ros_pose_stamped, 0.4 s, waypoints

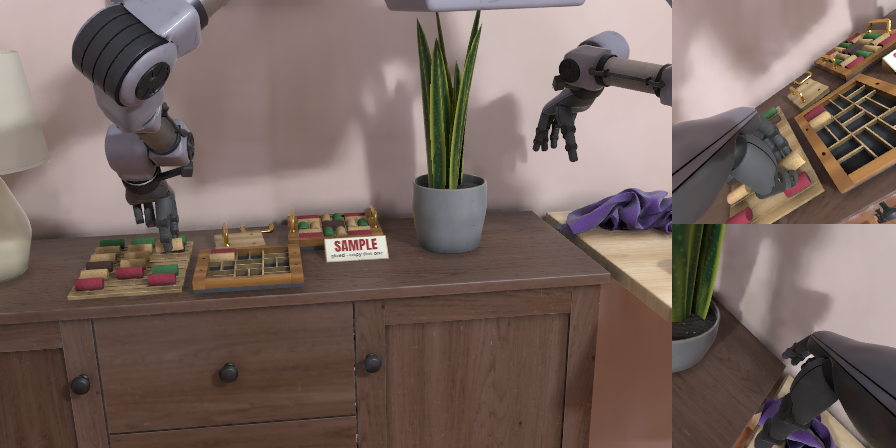R 301 -328 185, 0 1 -100, 100 0 0, 96, tips 15 -12 123, 26 105 124, 5 106 125, -16 106 122, -40 102 103. L 303 448 88, -1 -6 -100, -98 19 0, 17, tips 15 -29 124, 22 -62 125, 5 -61 126, -12 -41 58, -27 -38 53. Base. Camera -1003 505 499, 92 -26 -29, -28 -96 -3
right_pose: {position: {x: 0.3009, y: -0.3282, z: 0.1851}, orientation: {x: -0.706, y: -0.708, z: -0.006, w: 0.004}}
right_gripper: {position: 0.0960}
right_thumb: {thumb_x: 0.0150, thumb_y: -0.0120, thumb_z: 0.1231}
right_index: {index_x: 0.0259, index_y: 0.1054, index_z: 0.1244}
right_middle: {middle_x: 0.0050, middle_y: 0.1063, middle_z: 0.1253}
right_ring: {ring_x: -0.0161, ring_y: 0.1062, ring_z: 0.1217}
right_little: {little_x: -0.0397, little_y: 0.1020, little_z: 0.1032}
left_pose: {position: {x: 0.3030, y: 0.4481, z: 0.0880}, orientation: {x: 0.635, y: -0.772, z: 0.020, w: 0.025}}
left_gripper: {position: 0.0172}
left_thumb: {thumb_x: 0.0152, thumb_y: -0.0294, thumb_z: 0.1241}
left_index: {index_x: 0.0218, index_y: -0.0623, index_z: 0.1250}
left_middle: {middle_x: 0.0050, middle_y: -0.0608, middle_z: 0.1257}
left_ring: {ring_x: -0.0115, ring_y: -0.0407, ring_z: 0.0581}
left_little: {little_x: -0.0272, little_y: -0.0379, little_z: 0.0529}
base: {forward: 0.0000, left: 0.0000, turn_left: 0.000}

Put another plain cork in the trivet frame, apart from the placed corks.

right_pose: {position: {x: 0.3010, y: -0.3285, z: 0.1854}, orientation: {x: -0.706, y: -0.708, z: -0.006, w: 0.005}}
left_pose: {position: {x: 0.2929, y: 0.3690, z: 0.0539}, orientation: {x: 0.632, y: -0.773, z: 0.038, w: 0.046}}
left_gripper: {position: 0.0025}
left_thumb: {thumb_x: 0.0158, thumb_y: -0.0401, thumb_z: 0.1214}
left_index: {index_x: 0.0218, index_y: -0.0583, index_z: 0.1240}
left_middle: {middle_x: 0.0050, middle_y: -0.0549, middle_z: 0.1236}
left_ring: {ring_x: -0.0115, ring_y: -0.0415, ring_z: 0.0565}
left_little: {little_x: -0.0272, little_y: -0.0387, little_z: 0.0520}
base: {forward: -0.0001, left: 0.0002, turn_left: 0.000}
